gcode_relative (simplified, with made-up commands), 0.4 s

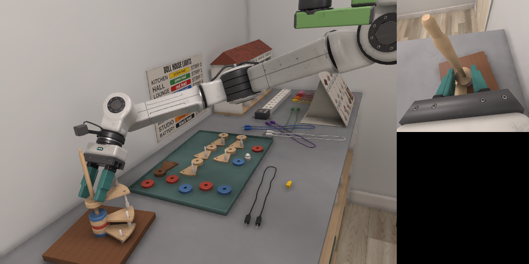R 901 319 133, -8 69 -72, 99 12 0, 38. Base. Camera 351 672 509, 51 -77 -38, -85 -51 -10

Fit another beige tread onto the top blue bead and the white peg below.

G91 G1 X0.1 Y-0.1 Z-2.5 A0.2 B-0.1 C0.5 S29.9
